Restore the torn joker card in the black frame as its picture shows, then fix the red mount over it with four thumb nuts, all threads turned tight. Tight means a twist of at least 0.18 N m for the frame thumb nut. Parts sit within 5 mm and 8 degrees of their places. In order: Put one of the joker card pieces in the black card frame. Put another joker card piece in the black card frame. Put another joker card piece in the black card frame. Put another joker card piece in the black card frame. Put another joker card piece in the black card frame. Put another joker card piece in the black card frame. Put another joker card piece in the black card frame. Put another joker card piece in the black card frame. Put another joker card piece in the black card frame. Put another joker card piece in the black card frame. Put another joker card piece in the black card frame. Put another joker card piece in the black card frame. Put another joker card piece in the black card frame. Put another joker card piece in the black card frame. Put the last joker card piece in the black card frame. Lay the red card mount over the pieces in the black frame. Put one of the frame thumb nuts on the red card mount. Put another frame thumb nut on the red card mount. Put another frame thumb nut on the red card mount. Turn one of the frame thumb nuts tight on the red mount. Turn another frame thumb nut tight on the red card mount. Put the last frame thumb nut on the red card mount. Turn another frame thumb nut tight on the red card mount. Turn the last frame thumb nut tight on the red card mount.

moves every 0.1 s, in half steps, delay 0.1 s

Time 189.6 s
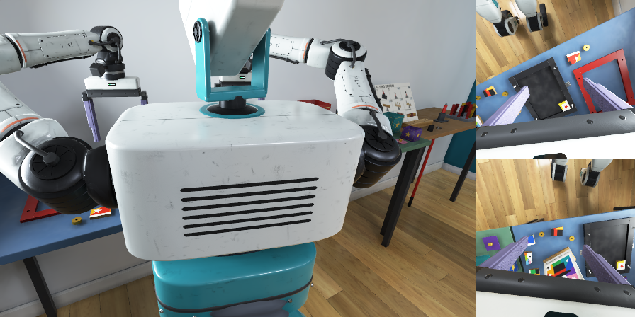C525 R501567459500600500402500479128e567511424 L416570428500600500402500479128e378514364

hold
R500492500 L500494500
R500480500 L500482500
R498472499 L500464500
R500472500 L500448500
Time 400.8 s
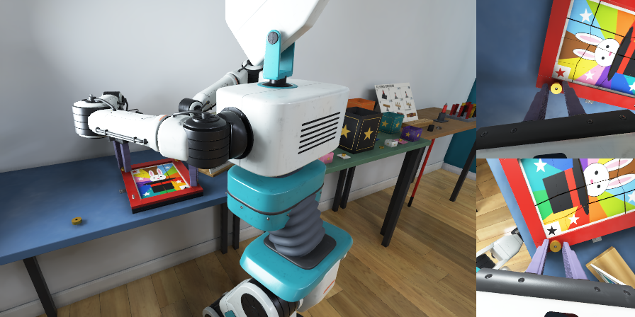C525 R463619451500600500485500599032e513528502 L392619473500600500585500447033e413546401

R500500500500386500500e500510504 L500500500500388500500
R500498500500384500500 L500500500500388500500
R500500500500384500500 L500500500500390500500
R500502500500384500500 L500500500500390500500
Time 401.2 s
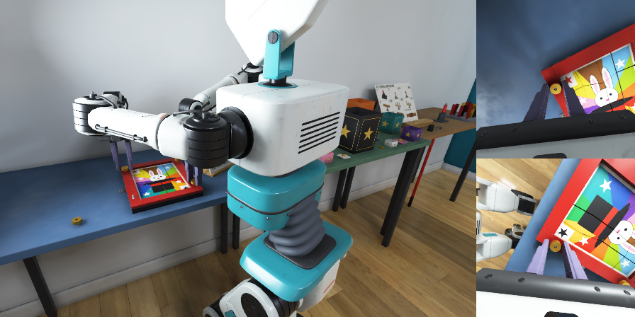C525 R463619451500600500415500552032e513531503 L392619473500600500596500528033e413545402

R500500500500384500500 L500500500500388500500
R500500500500386500500 L500500500500388500500
R500500500500386500500 L500500500500388500500
R500500500500384500500 L500500500498388501500
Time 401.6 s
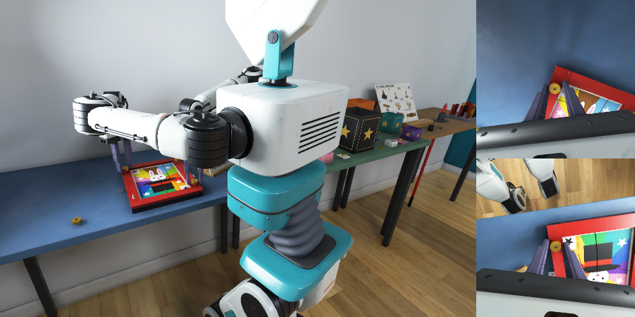C525 R463619451500600500405500468032e514535504 L392619473500600500543500590033e413545401

R500500500500384500500 L499500498498388501500
R500500500500384500500e500502500 L500500500500388500500
R500500500502384499500 L500500500500388500500
R500500500502386499500 L500500500500388500500
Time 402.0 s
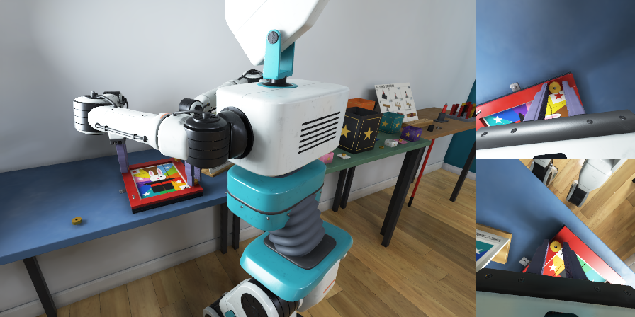C525 R463619451500600499463499407032e514537505 L392619473500600500461500592033e413544402

R500500500500386500500 L500500500500388500500
R500500500500402500480 L500500500500406500479
R500500500500446500500 L500500500500450500500
L500500500500484500500
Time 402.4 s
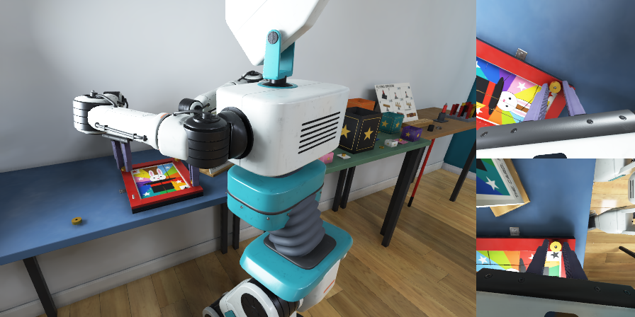C525 R463619451500600500543500410032e514539505 L391619473500600500407500537033e413544402

hold
hold
hold
R500500500500518500500 L498500501500518500500
